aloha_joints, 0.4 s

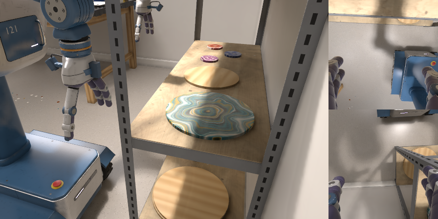R joints 149 0 98 0 -51 -90, 546 -225 746, 0 0 -100, 0 100 0, 126, tips 0 -75 146, 12 74 147, -12 74 147. L joints 171 40 110 -45 -67 104, 446 383 788, -3 0 -100, -1 -100 0, 126, tips 0 75 145, 12 -74 147, -12 -74 147. Torso joints 441. Camera 853 -623 1041, -25 82 -51, 95 30 0
[2.982, 0.706, 1.921, -0.779, -1.164, 1.810, 1.00, 0.000, 0.075, 0.145, 0.012, -0.074, 0.147, -0.012, -0.074, 0.147, 2.606, 0.001, 1.706, -0.001, -0.883, -1.571, 1.00, 0.000, -0.075, 0.146, 0.012, 0.074, 0.147, -0.012, 0.074, 0.147, 0.441]

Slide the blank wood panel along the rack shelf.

[2.995, 0.693, 1.909, -0.759, -1.181, 1.797, 1.00, 0.000, 0.075, 0.145, 0.012, -0.074, 0.147, -0.012, -0.074, 0.147, 2.620, 0.002, 1.697, -0.002, -0.907, -1.571, 1.00, 0.000, -0.075, 0.146, 0.012, 0.074, 0.147, -0.012, 0.074, 0.147, 0.397]
